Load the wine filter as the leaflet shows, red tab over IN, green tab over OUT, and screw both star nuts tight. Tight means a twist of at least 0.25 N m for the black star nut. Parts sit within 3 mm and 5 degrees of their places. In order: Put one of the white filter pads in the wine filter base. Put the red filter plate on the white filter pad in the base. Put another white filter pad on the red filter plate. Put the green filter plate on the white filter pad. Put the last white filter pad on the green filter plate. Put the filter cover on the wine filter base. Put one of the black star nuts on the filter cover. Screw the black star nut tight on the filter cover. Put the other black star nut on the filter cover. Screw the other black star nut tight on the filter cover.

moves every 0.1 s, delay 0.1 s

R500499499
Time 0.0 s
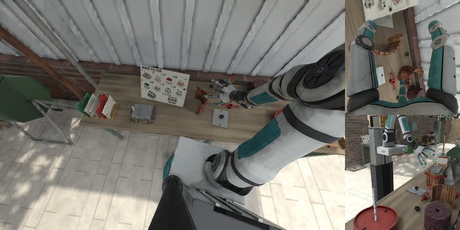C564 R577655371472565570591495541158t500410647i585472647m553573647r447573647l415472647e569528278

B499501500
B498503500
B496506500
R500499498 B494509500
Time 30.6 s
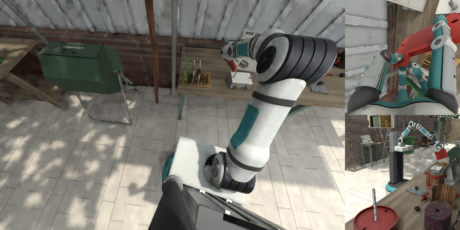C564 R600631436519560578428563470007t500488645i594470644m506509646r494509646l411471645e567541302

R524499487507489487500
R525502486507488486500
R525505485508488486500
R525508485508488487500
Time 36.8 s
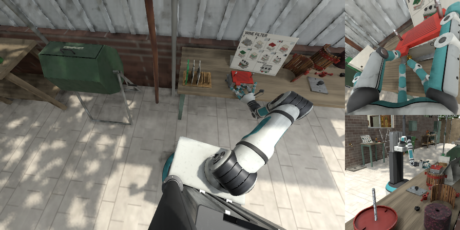C564 R643687404475505597500600495025t500480646i609465633m511517646r487517647l389464630e619598307

R500494499497502502500t500503499m499498499r502498499
R499488499494504504500t500501500m500499500r501499500
R498481498491507506500t500503499m499498499r502497499
R497477498489509507500t500506497i499501501m496495497r504494497l504501504
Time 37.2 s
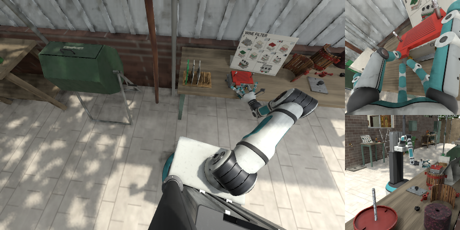C564 R643683404480511597494599488021t500482646i611464631m511515646r489515646l388463629e617589307

R494474499487510508500t500499501i503500497m500500501r500500501l499500500
R490475501487511508500r499502501
R482476505487511508500t500496502i504499496
R475479508487510509500i502499498
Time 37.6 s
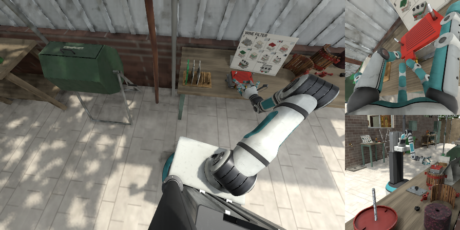C564 R641675404492525596481595474020t500482646i610465632m510515646r490514646l388464630e611574306

R469480512487509509500
R466480513487510509500l498499498
R464480514488511509500i504499496
R462480514488511510500
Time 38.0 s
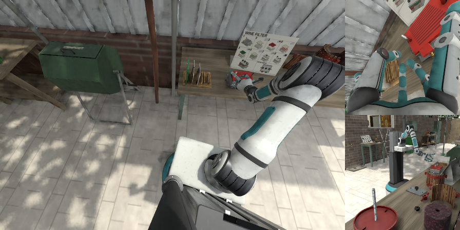C564 R628667409501542591463584461022t500481646i609465632m511515647r489515647l388464630e596558306

R462481515489512510500
R463482516490512510500i502499498
R463485515490512510500
R464486515491513510500
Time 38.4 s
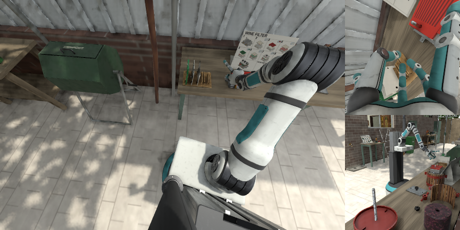C564 R612660416509557582444571457022t500481646i610465632m511515647r489515647l387463629e581547304

R464487515492513511500i504499496
R465489515492513511500
R466491515492513511500
R466492515493513511500
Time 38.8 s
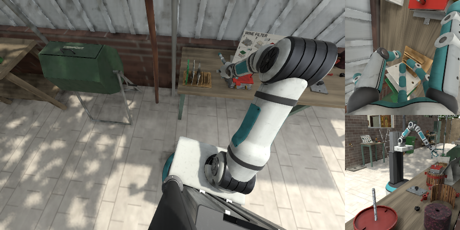C564 R597656422514568572426555462022t500481646i610465632m511515647r489515647l387463629e571544305

R467494515493513511500
R468496514493513511500
R468498514493513511500
R469498514493513511500
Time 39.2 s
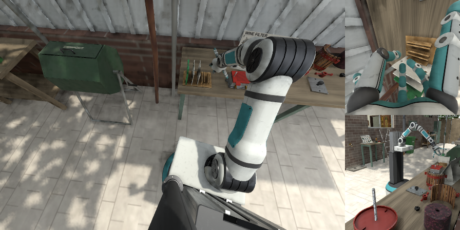C564 R583654429515578561412538473022t500481646i610465632m511515647r489515647l387463629e564545308

R470499514493513512500
R471499514493513512500
R472500514493513512500
R472500514493513511500
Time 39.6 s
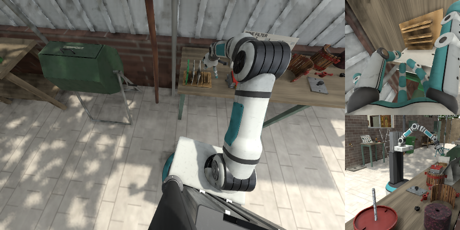C564 R570655435512586550403520489022t500481646i610465632m511515647r489515647l387463629e559550313

R474503513493512511500
R478507511493512511500
R486512507493510509500
R494515503494508506500
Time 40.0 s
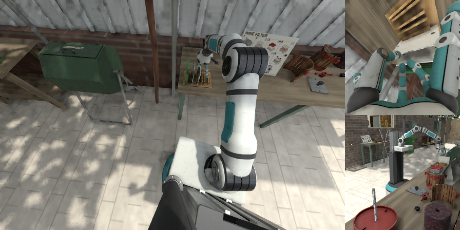C564 R559658440506592538400504506022t500481646i610465632m511515647r489515647l387463629e556559320

R499510500497504504500
hold
hold
hold
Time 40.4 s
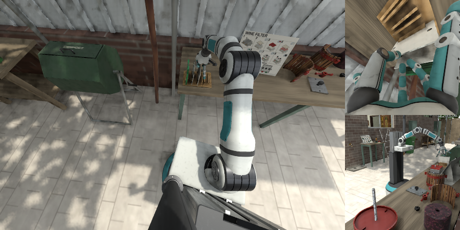C564 R558661440503594534401500511022t500481646i610465632m511515647r489515647l387463629e555564324

hold
hold
hold
R502499498
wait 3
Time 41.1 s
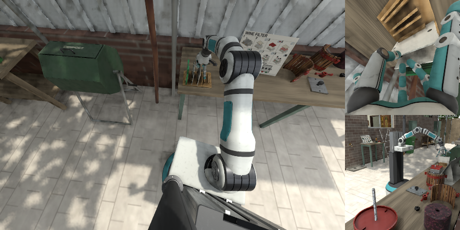C564 R559661440504594534401500511022t500481646i610465632m511515647r489515647l387463629e556564324

R500508499
R501517499500501500500t500501500i503499497m499498500r501498500
R501520499t500505500m497495500r503496500
R501516499r503496500
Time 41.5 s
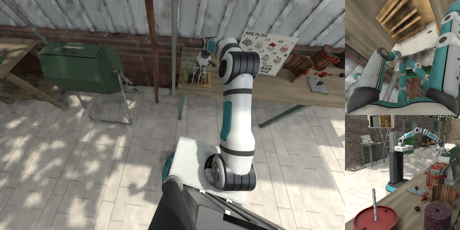C564 R559665440504594534401500511021t500481646i610465632m511515647r489515647l387463629e556566325

R500508499t500505500m496495500r503495500
R500502499t500505500m496495499r503495499
Rt500505500m496495499r503495499
Rt500505500m496495500r504496500
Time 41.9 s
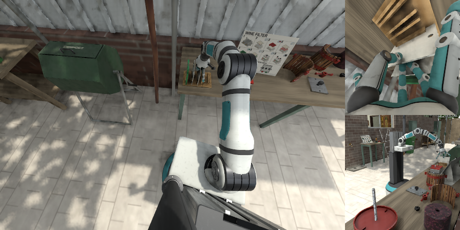C564 R559670441504594534401500511007t500488647i610465632m507509647r492509647l387463629e556568326

Rt500505500m496495502r504496500
Rt500500499m498499500r505495502
Rt500507496i502499498m494493494r507493497l501500501
Rt500520486i500499500m487483484r512485485l503501503
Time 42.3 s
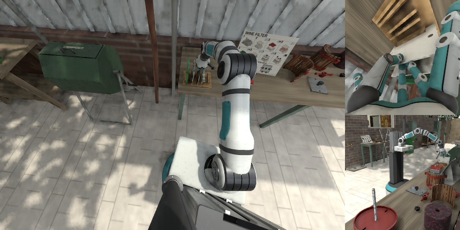C564 R559670441504594534401500511004t500490647i610465632m506507650r493507651l387463629e556568326

R501497499t500530477i497501503m481476476r518477474l506502506
R501486499t500532473i494502505m480474473r519475472l508503507
R501472498t500530474i493502506m481474474r520475474l507502506
R504458498502499498500t500530475i493502505l506502505
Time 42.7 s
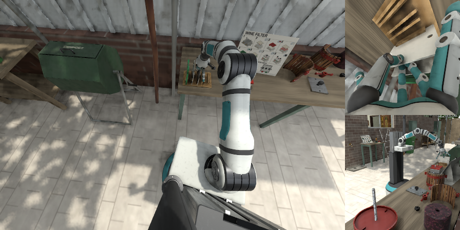C564 R559668440504594534401500511000t500493645i608465634m505506647r494506647l392465634e556567325

R508452497504497496500i495502504l506502505
R516461494507493493500i496502503
R524476492509490490500i496502503m481473474
R529484491509488488500i498500501r520476475
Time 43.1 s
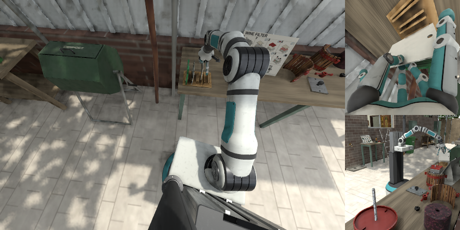C564 R562651440507591540400505506000t500493645i601467639m505506647r494506647l399467639e556557319

R529485491509488488500i498500501
R529485491509488488500
R529485491509488487500i498501501m481473473
R530486491509488487500
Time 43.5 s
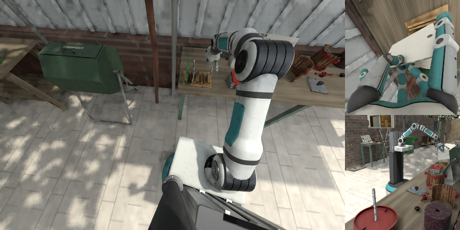C564 R576644437515582555404525489000t500493645i598468641m505506647r494506647l400467640e560547309

R530486491509488487500i497501502
R531488491509488488500i497501502r519476476
R531489491509487488500
R533491491509487487500
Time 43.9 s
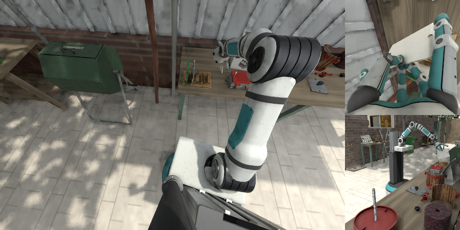C564 R587639434518572567412542478000t500493645i595469643m505506647r494506647l400467640e563543305

R534493491509488487500
R535497490508488487500
R536500490507488487500
R537503490508487488500
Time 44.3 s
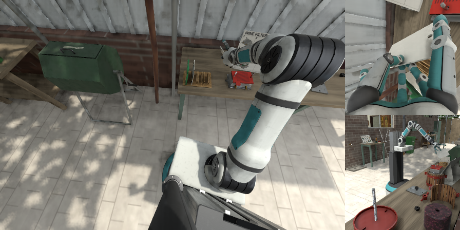C564 R603636431517558580430564468000t500493645i594470644m505506647r494506647l400467640e571541300

R538506490508487488500
R539510490508487487500t499529476i500500499m480472472r520477476
R540513489508487487500
R541519489509487488500
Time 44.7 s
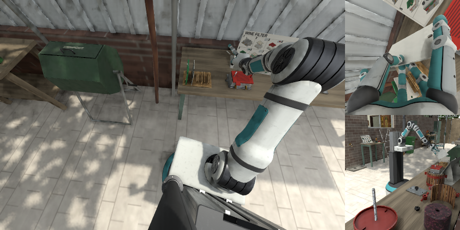C564 R616639428511548587447577464000t500493645i593470644m505506647r494506647l400467640e578543301

R541522489509487489500t499529476i497501502r519477477
R541525489509487489500
R540525489510487489500
R538525490511487489500
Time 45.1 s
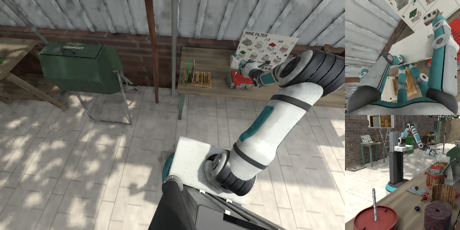C564 R633648424500536593469589466000t500493645i592470644m505506647r494506647l400467640e592554305

R536524491512488489500t499529476i500500499m480472471
R532525491512488490500
R527527492511488490500
R517527495509490492500t499529476i499500500r520478477
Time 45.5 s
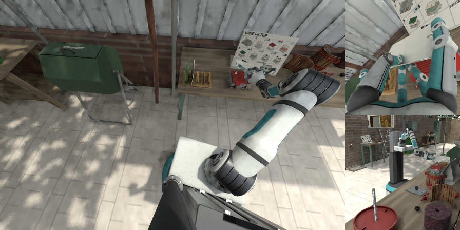C564 R648659420487521597489597477000t500493645i590471645m504506647r494506647l400467640e608572307

R508524497508492494500t499529476
R502514498t499529476
R501505499502499499500t499529476r519478478
Rt499529476
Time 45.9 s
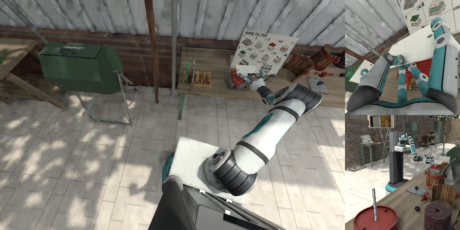C564 R652669418477513596500599487000t500493645i589471645m505506647r494506647l400467640e615588308

R499499499t499529476m480471470
R499499500t498529476
R498504501500502498500t498529476
R497509503499504497500t498529476
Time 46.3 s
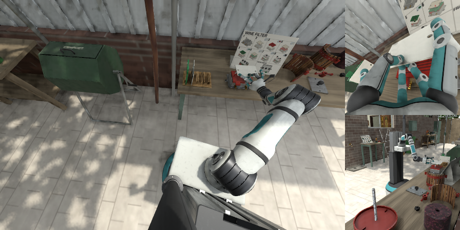C564 R653669419477512597501599488000t500493645i589471645m505506647r494506647l400467640e615588309

R498511502498503499500t498529476
R499509500496501500500t498529476
R500508499495500500500t498529476
R500506499496500500500t498529476r519479478
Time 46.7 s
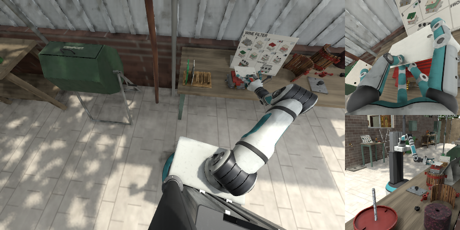C564 R652673420480516597502599484000t500493645i589471645m505506647r494506647l400467640e615589309

R500504499t498529476
R499501499499500500500t498529476m479471469
Rt498529476r519479479
Rt498529476
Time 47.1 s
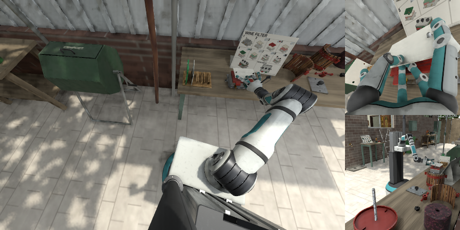C564 R652676420480519596502598481000t500493645i589471645m504506647r494507648l400467640e615589309

Rt498529476
Rt498529476
Rt498529476
R498498500t498529476
Rt498529476
Rt498529476
R499499499t498529476m479470468
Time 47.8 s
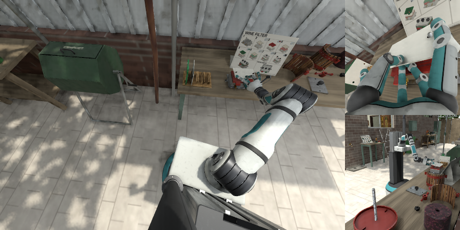C564 R652675420480520596502598480000t500493645i589471645m504506647r494507648l400467640e615589309

Rt498529476
R499501499498500500500t498529476
R499503500495500501500t498529476
R499505500494500501500t497529477r519480480
R499506500494500501500t497529477
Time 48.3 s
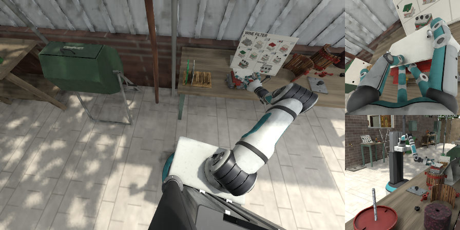C564 R652677420480525595501597475000t500493645i589471645m504506647r494507648l400467640e614588310

R499504500495500500500t499516490m488483486r511489491
R499500499497500500500t500499500m500499500r500499500
R499498498m500500499r499500500
R499499496m500500499r500500499
